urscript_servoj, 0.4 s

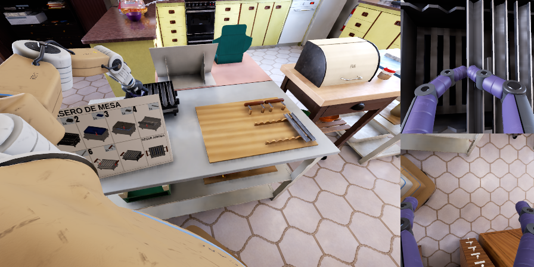R joints 37 127 15 138 -69 47 -162, 247 -375 434, 42 11 -90, 64 -74 21, 126, tips 0 -74 146, 0 74 147. L joints 91 66 -116 54 -40 -1 -133, 477 702 123, 43 31 -85, 76 -64 15, 0, tips 0 7 144, 0 -5 145. Torso joints 545. Base. Head 34 49. Camera 82 46 612, 54 37 -75, 56 -83 0
servoj([0.6468, 2.2169, 0.2631, 2.4025, -1.1984, 0.8199, -2.8326]) # right
rq_move(0) # right
set_thumb([0.000, -0.074, 0.146]) # right
set_index([0.000, 0.074, 0.147]) # right
servoj([1.5840, 1.1452, -2.0206, 0.9492, -0.7014, -0.0213, -2.3155]) # left
rq_move(255) # left
set_thumb([0.000, 0.007, 0.144]) # left
set_index([0.000, -0.005, 0.145]) # left
set_torso([0.545])
set_base([0.000, 0.000, 0.0000])
set_head([0.5996, 0.8502])

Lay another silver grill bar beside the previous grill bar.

servoj([0.6448, 2.2173, 0.2636, 2.4021, -1.1977, 0.8190, -2.8324]) # right
servoj([1.5699, 1.1372, -2.0208, 0.9331, -0.6889, -0.0130, -2.3147]) # left
set_thumb([0.000, 0.008, 0.144]) # left
set_index([0.000, -0.006, 0.145]) # left
